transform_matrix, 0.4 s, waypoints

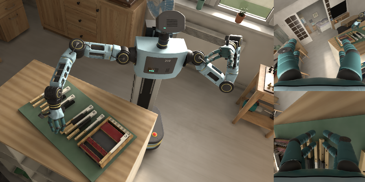R 466 -600 61, 48 3 -88, -66 -64 -39, 17, tips 19 -17 131, 19 17 131, -19 17 131, -19 -17 131. L 279 257 440, 74 -67 -8, -63 -65 -42, 112, tips 19 66 131, 19 -66 131, -19 -66 131, -19 66 131. Base. Camera 1109 -341 1184, -63 14 -76, 8 99 12
right matrix: 0.571 -0.664 0.483 0.466 -0.770 -0.638 0.033 -0.600 0.286 -0.390 -0.875 0.061; gripper: 0.017; thumb: 0.019 -0.017 0.131; index: 0.019 0.017 0.131; middle: -0.019 0.017 0.131; ring: -0.019 -0.017 0.131
left matrix: -0.229 -0.629 0.743 0.279 -0.364 -0.652 -0.665 0.257 0.903 -0.423 -0.080 0.440; gripper: 0.112; thumb: 0.019 0.066 0.131; index: 0.019 -0.066 0.131; middle: -0.019 -0.066 0.131; ring: -0.019 0.066 0.131
base: 0.000 0.000 0.000

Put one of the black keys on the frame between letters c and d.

right matrix: 0.571 -0.664 0.483 0.466 -0.770 -0.638 0.033 -0.598 0.286 -0.390 -0.875 0.037
left matrix: -0.230 -0.629 0.743 0.279 -0.364 -0.652 -0.665 0.257 0.903 -0.423 -0.079 0.440
